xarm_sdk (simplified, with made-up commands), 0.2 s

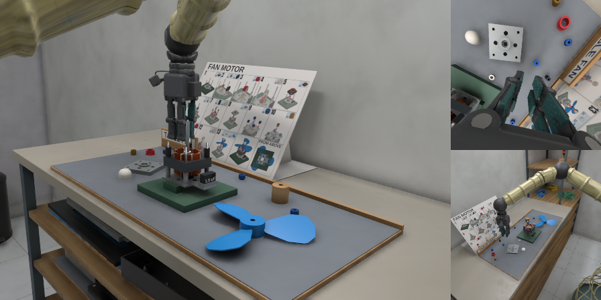R 856 -30 104, -1 0 -100, 100 2 -1, 21. Camera 52 -647 326, 83 50 -26, 52 -85 3
arm.set_servo_cartesian([855.8, -29.9, 103.8, -179.4, -0.1, 91.2])
arm.set_gripper_position(157)

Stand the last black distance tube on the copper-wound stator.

arm.set_servo_cartesian([892.8, -13.2, 85.9, -179.9, 0.1, 95.4])
